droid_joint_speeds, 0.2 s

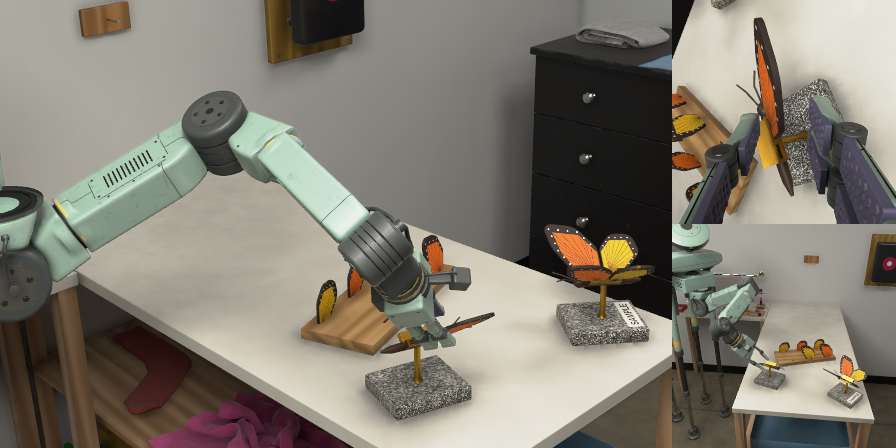R joints -18 117 103 92 99 99 -53, 814 -115 152, 42 53 -74, -11 -78 -62, 36. Torso joints 618. Camera 534 -1388 852, 11 92 -39, 99 -13 -4

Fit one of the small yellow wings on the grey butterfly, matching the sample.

[-0.51, -0.21, -0.63, 0.61, 0.37, -0.18, 0.27, 0.70, -0.004]
